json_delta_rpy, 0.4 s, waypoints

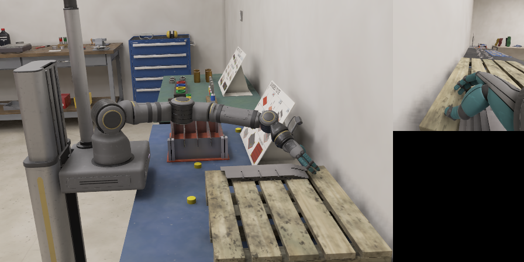R 729 -159 899, 68 -19 -71, -17 -98 9, 40, tips 13 13 105, 20 66 105, 5 65 106. Base. Camera 320 -1358 1444, 3 95 -32, 100 -4 -3

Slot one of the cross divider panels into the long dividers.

{"arm": {"position": {"x": -0.8, "y": 0.2, "z": -7.0}, "rotation": {"roll": 0.0, "pitch": 0.1, "yaw": 0.0}, "grip": 0.50, "thumb": {"thumb_x": 0.1, "thumb_y": -0.2, "thumb_z": 0.0}, "index": {"index_x": 0.0, "index_y": 0.1, "index_z": 0.0}, "middle": {"middle_x": 0.4, "middle_y": 0.1, "middle_z": -1.1}}, "base": {"forward": 0.1, "left": 0.2, "turn_left": 0.0}}
